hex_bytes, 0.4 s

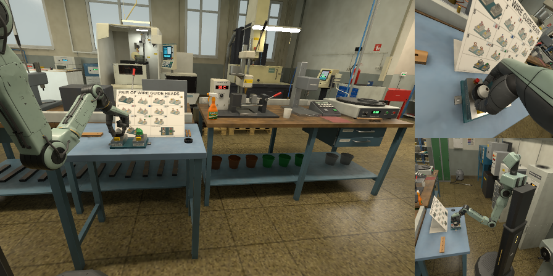R -468 386 1008, 0 100 0, 47 0 89, 26, tips 20 24 148, 20 87 150, 8 53 82, -13 49 73. Base. Camera 1320, 2 37 93, 100 -5 0

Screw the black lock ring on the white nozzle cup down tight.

801800808800802B94E698008008008008008008018007C180080F7C4800800800
